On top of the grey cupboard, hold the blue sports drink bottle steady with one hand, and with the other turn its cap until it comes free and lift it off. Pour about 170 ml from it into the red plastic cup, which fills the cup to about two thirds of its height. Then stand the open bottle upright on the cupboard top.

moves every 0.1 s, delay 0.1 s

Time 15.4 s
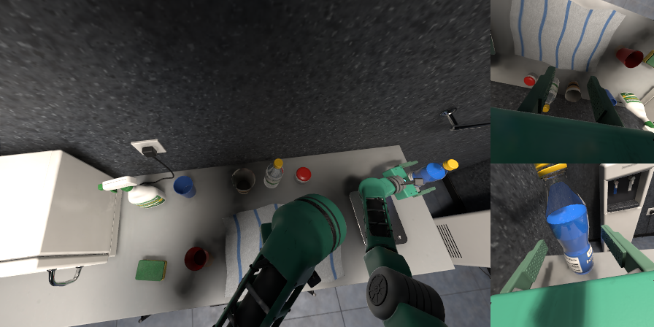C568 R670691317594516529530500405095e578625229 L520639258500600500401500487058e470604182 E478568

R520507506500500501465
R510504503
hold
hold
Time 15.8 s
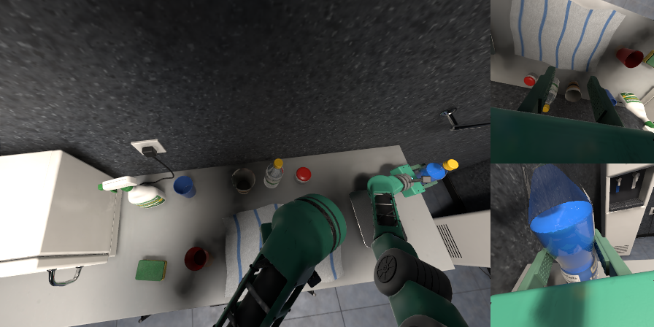C568 R679694320594517529530500404061e584625236 L520640258500600500401500487058e470604182 E478568

hold
hold
hold
hold
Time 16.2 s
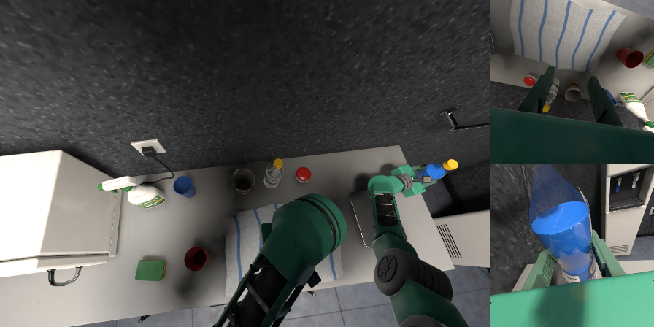C568 R679694320594517529530500405055e584625236 L520640258500600500401500487058e470604182 E478568

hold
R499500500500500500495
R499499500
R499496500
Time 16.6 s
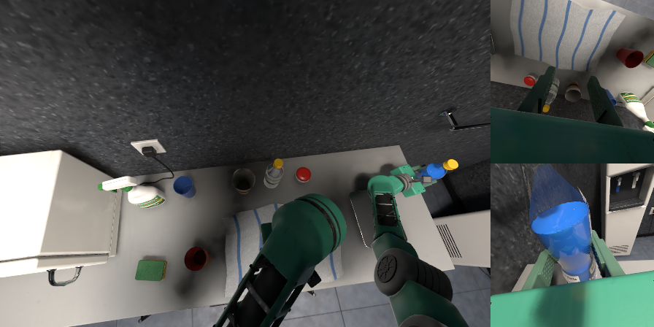C568 R679694320594517529530500405055e584625236 L520640258500600500401500487058e470604182 E478568

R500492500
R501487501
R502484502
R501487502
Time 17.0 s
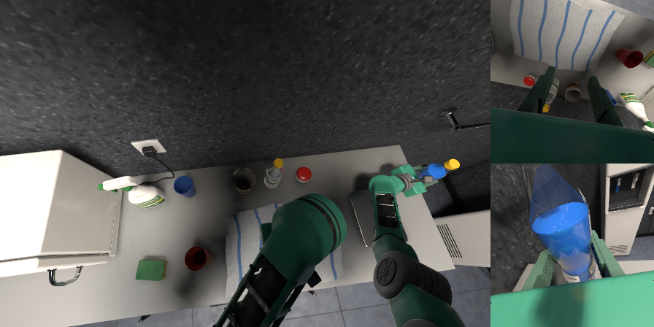C568 R679692319594518529530500405056e583625234 L519639258500600500401500487058e470604182 E478568

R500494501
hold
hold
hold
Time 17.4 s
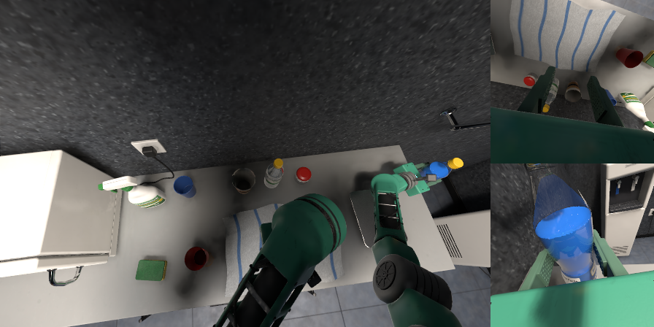C568 R679689320594518529530500405059e582624233 L519639258500600500401500487058e470604182 E478568

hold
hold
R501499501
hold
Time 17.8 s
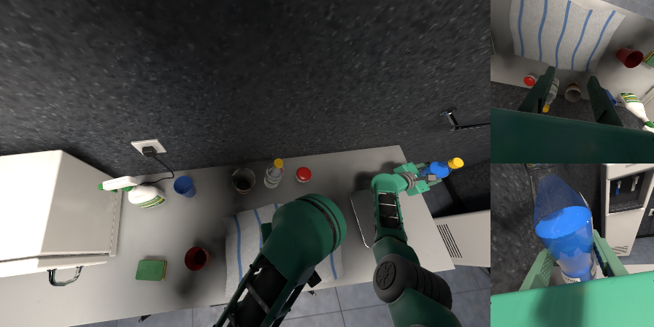C568 R679689320594518529530500405060e582624233 L519640258500600500401500487058e470604182 E478568

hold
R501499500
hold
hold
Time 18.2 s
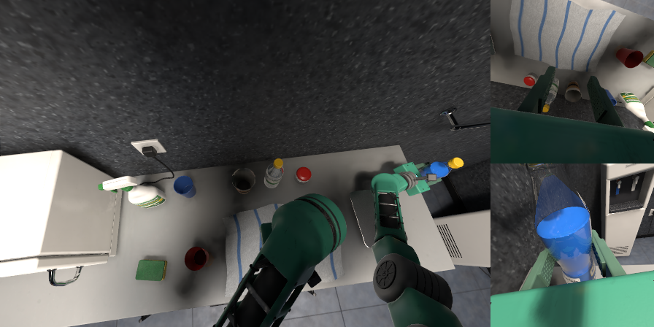C568 R679689320594518529530500405056e582624233 L519640258500600500401500487058e470604182 E478568

R498488500 L503501503500504500500
R493477500 L505502506500508500500
R480470499500497500500 L506503506500513500500
R465473497500495499500 L505502505500517500500
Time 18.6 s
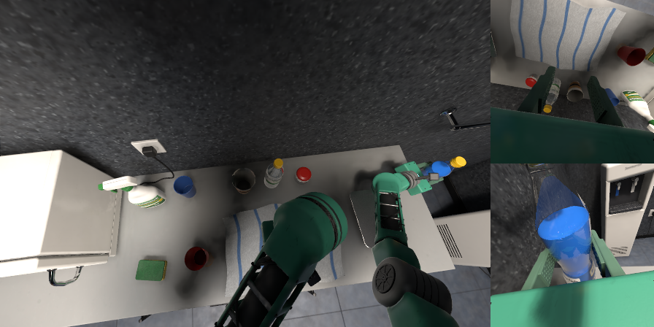C568 R678685320594518529530500405055e581624230 L520640259500600500400500492058e471604183 E478568

R452482495500491499500 L504502503500519500500
R445491496500488499500e480495459 L503502504501519500500
R442496497500485499500e483494458 L504502504501520500500e502501502
R441499497500484499500e487494459 L504502504500520500500e502501503
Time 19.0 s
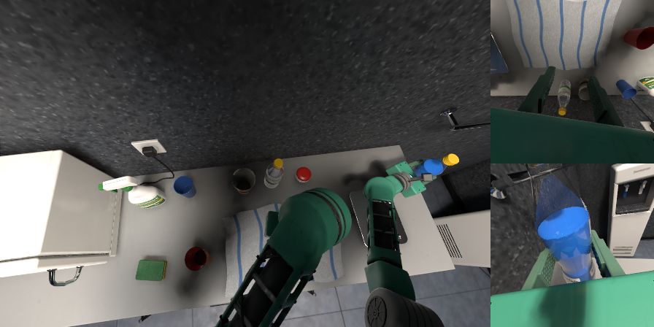C568 R661677318590518540541500409055e572622215 L522641261500600500401500517058e472602185 E478568

R441501497500483500500e490494460 L504502503500520499500
R440500496500482500500 L503502503500520499500
R440501494500483500500 L503503503500519500500e502503503
R440501492501483499500 L504503504500519500500
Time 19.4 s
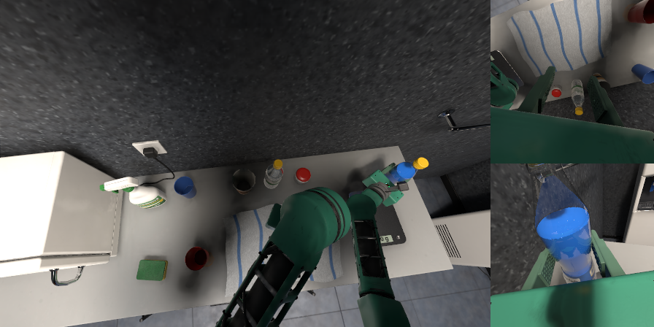C567 R641676316578518559560500420055e572618199 L528641262500600500410500544058e478601185 E478568

R440499491501482499500 L504502504500520500500
R440500489500482499500e511493465 L503501504500520500500
R441501486500483500500 L503503503500520500500
R441500484500483500500 L503503503500520500500
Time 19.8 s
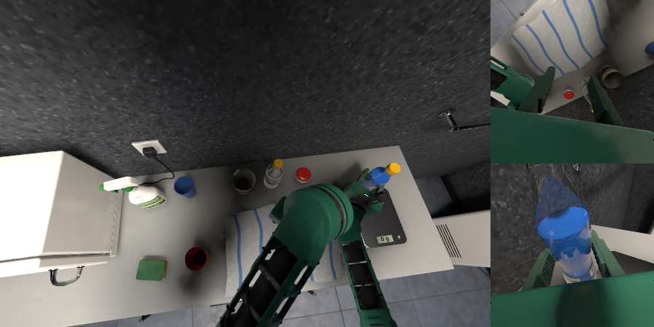C567 R617676312562518576577500437055e575615184 L529642263500600500426500567058e479601187 E478568

R441500482500482500500 L503503503501520500500
R441501481500482500500 L503503504501520499500
R442501479501482500500 L503503503500520499500
R443500477501483500500 L503503503500519500500
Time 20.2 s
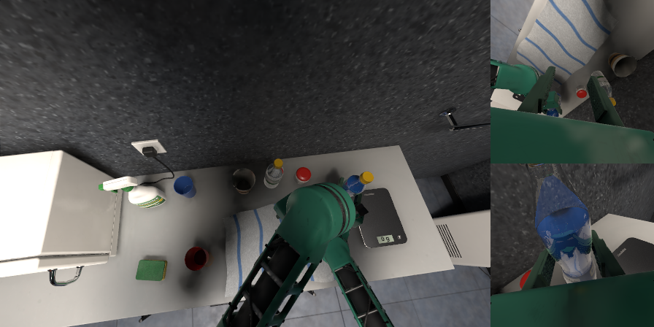C567 R593675305543518589590500457055e586610174 L530642264500600500448500585058e479600188 E478568

R444500475500482499500 L503503503500519500500
R443500473500482500500 L503504503500520500500e502503502
R444501473500482500500 L502504503500520500500
R444501472501483500500 L502504503500520500500
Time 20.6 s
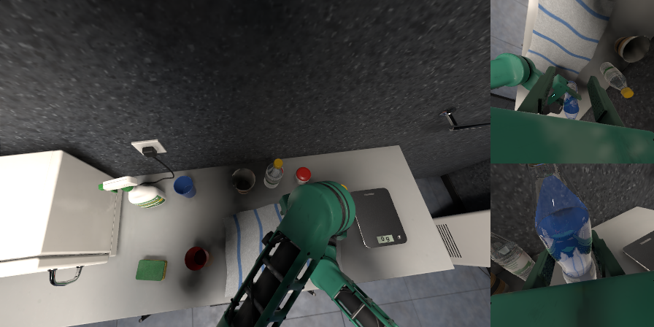C567 R570675295521518596598500479055e606607176 L531644265500600500473500596058e480599189 E478568

R445501472501483500500 L502504502500520500500
R445503472500484500500 L502504502500519500500
R448511473500487500500 L502505502500519500500
R453520475500490500500 L501504502500520500500
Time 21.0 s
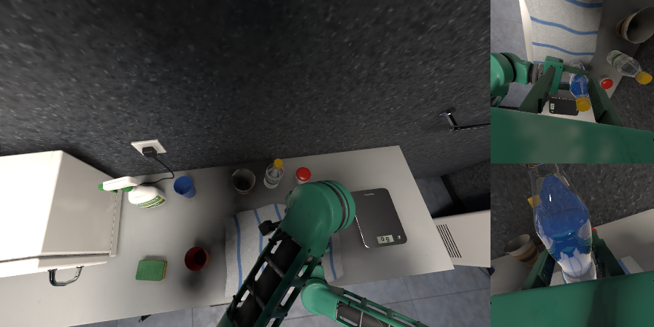C567 R548675284498517598600500502055e621608197 L532646266500600500501500600058e480599189 E478568

R466528481500493500500 L501505502500520500500
R480530489 L501505502500520500500
R493526495 L502504502500519499500
R498517499 L501504501500519499500
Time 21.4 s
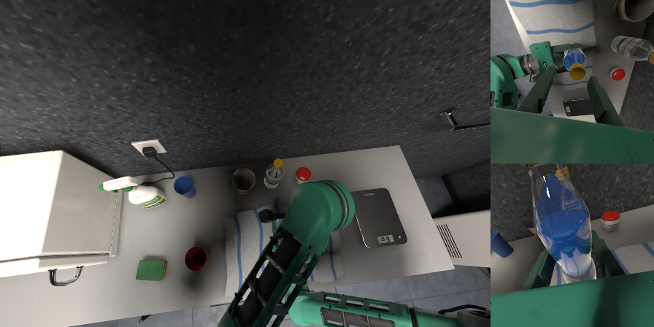C567 R534685276488517598599500512055e615615211 L533647267499600500529500596058e481599190 E478568

R500508500 L501504501500520500500
L501505501500520500500
L501505502500520500500
L501505501500520500500
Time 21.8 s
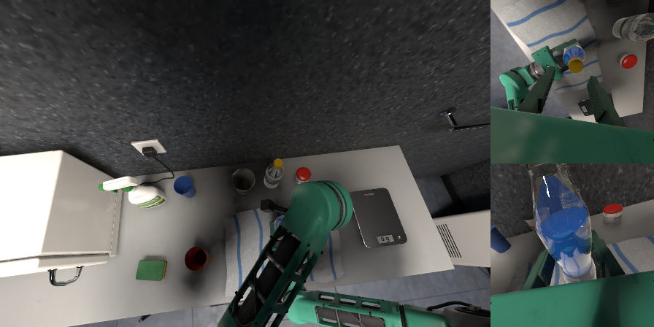C567 R533689276488517598599500512055e612617211 L533649267500600500554500584058e481598190 E478568

L501505500500520500500
L501505500500519500500
Re500499500 L500506501500518500500e500506500
L501506501500517500500
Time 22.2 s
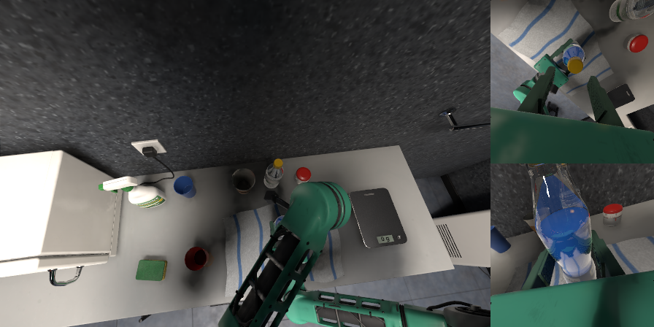C567 R533689276488517598599500512055e613617211 L534651268500600500575500566058e481598190 E478568

L500507500500513500500
Re510509499 L500507500500509500500
Re510509499 L500505500
Re510509499
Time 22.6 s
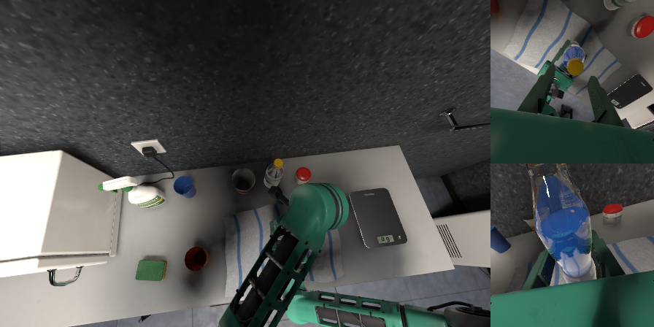C567 R533689276488517598599500512055e612616211 L534654268500600500587500550058e481599190 E478568

Re510509499
Re510509499 L500500500
Re510509499
hold
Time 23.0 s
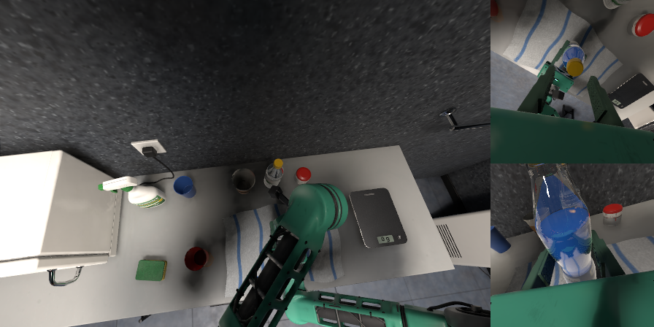C567 R533689276488517598599500512055e612616211 L534654268500600500587500549058e481599190 E478568

hold
R500500500500499500510
R500500500500500500507
R500500500500500499500
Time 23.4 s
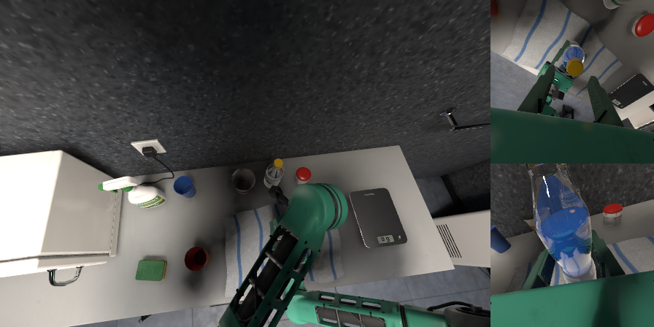C567 R533689276488517598599500513055e613616211 L534654268500600500587500549058e481599190 E478568

hold
hold
hold
R500502500
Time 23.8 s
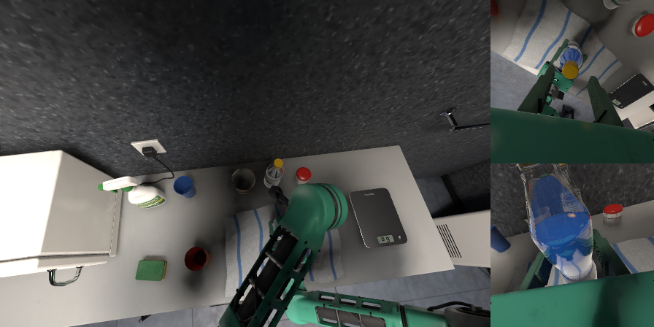C567 R533689276488517598599500513062e612616211 L534654268500600500587500549058e481599190 E478568

R500505501
R500506502
R500504502
R500502501
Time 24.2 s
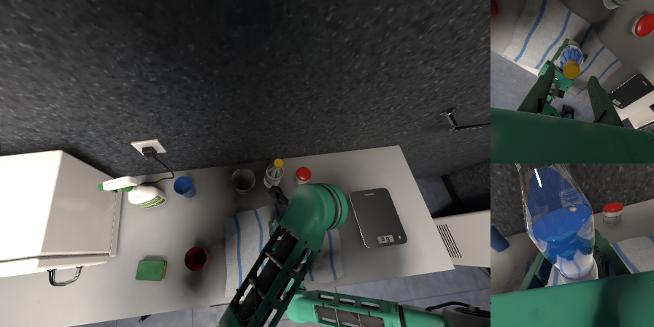C567 R533691276488517598599500512062e612617211 L534654268500600500587500549058e481599190 E478568

hold
R500501500
R500501500500500500489
R500500500
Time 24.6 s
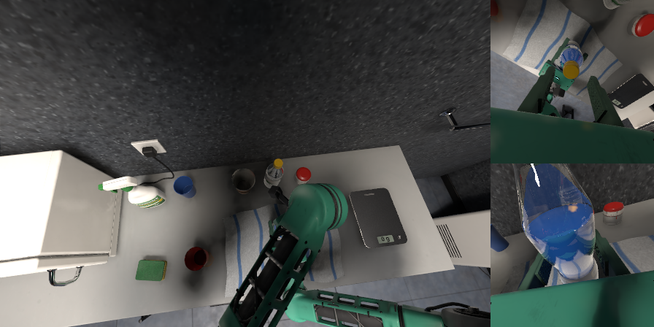C567 R533691277488517598599500513062e611617210 L534654268500600500587500549058e481599190 E478568

hold
hold
hold
hold
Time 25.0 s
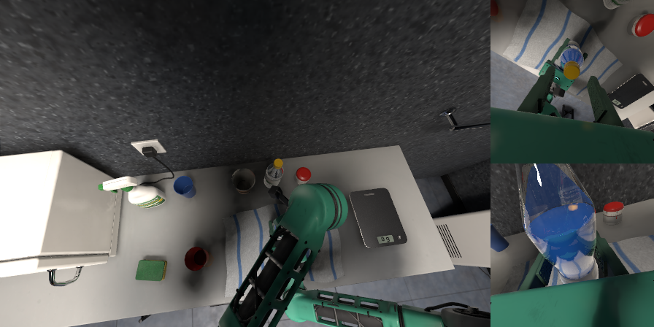C567 R533691277488517598599500513060e611617210 L534654268500600500587500549058e481599190 E478568

hold
hold
hold
hold
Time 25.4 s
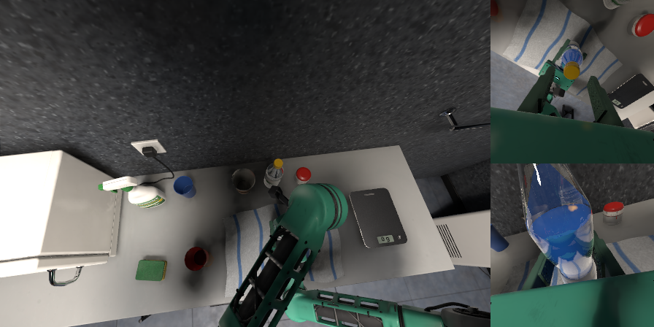C567 R533691277488517598599500513055e611617210 L534654268500600500587500549058e481599190 E478568

R500500500500500500496
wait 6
L500508499500501500491
L501516498
R499501499 L501522497500500500500
L501521498
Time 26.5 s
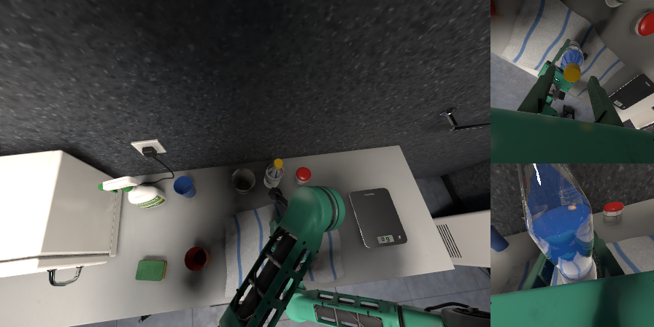C567 R533691277488517598599500512055e611617210 L534659267500600500587501549058e481601190 E478568

L501518499500500500471
R500500500 L500514500
L500508500
hold
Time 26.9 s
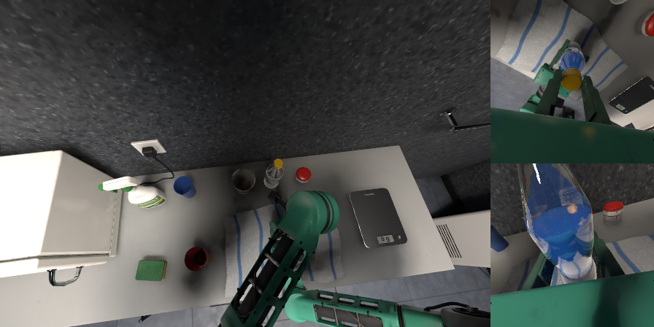C567 R533691277488518598599500512055e611617211 L534665267500600500587501549034e481603189 E478568

hold
L500504499500500500492
L499504499500499500500
L499504499500497499500
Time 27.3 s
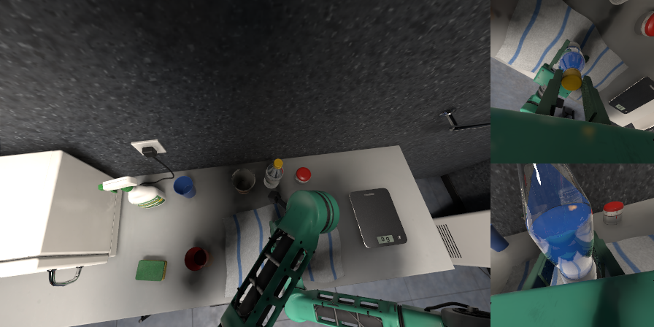C567 R533692277488518598599500512055e611617210 L534665267499600500587501549033e481603190 E478568

L499504499501494499500
L500504499501491500500
L500504499500484500500
L500504499500477500500
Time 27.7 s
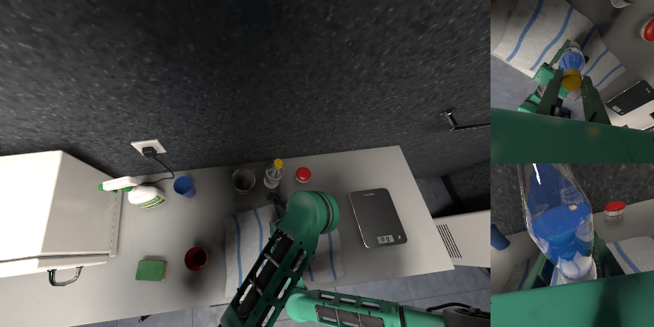C567 R533692276486517597599500514055e612617210 L534665267499600500583501555033e481603189 E478568

L500504499501469499500
L500504499501461499500
R499499500500502500500 L500503499501452499500
L500503500500447499500
